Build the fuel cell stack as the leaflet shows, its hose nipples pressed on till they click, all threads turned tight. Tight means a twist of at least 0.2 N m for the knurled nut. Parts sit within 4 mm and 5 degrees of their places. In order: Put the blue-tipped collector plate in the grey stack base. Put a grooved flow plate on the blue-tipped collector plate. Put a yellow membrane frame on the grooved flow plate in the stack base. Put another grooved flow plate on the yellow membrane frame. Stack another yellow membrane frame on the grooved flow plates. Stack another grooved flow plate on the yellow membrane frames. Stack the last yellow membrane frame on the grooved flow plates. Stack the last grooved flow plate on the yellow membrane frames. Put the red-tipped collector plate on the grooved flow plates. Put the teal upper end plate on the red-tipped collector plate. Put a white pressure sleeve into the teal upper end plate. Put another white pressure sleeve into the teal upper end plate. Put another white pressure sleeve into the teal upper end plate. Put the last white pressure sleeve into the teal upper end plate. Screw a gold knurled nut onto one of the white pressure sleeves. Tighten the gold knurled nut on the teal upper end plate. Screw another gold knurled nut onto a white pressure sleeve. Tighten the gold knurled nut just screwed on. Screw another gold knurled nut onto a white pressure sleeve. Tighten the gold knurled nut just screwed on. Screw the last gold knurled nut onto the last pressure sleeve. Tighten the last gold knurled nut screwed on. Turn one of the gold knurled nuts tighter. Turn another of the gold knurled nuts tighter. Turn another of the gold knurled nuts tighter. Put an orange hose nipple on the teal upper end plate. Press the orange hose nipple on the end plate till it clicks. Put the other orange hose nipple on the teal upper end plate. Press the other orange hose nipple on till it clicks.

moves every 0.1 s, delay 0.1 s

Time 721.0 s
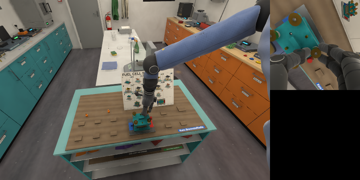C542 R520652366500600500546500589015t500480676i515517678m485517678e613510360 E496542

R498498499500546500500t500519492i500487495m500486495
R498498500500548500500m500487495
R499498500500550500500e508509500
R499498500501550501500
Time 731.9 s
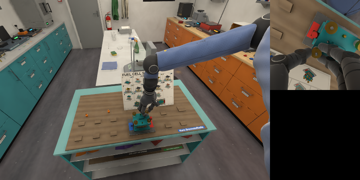C542 R521653367500600500413500451012t500482676i515516678m485516678e620526361 E496542

R499498498501549500500e505506499
R499498498500549500500
R499498499500548500500
R499498499500548500500e506507499
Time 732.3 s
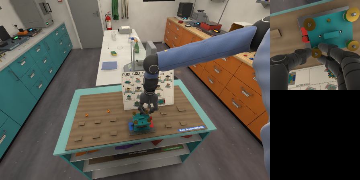C542 R521652366500600500402500520012t500482676i515516678m485516678e621528361 E496542

R499498499500549500500
R499498499500549500500e505506499
R499498499500548500500
R499498499501534500500
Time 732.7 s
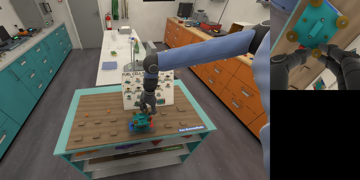C542 R521652366500600499438501579012t500482676i515516678m485516678e622531361 E496542

R499498500501516500500
hold
hold
hold
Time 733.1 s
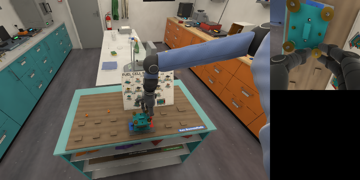C542 R521652366500600500466500594011t500482676i515516678m485516678e622533361 E496542

R499499499
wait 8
Rt500508497i500493498m500493498
R499498500t500501500i500499500m500499500e500493499
R500498500t500499500i500502500m500501500e499492499
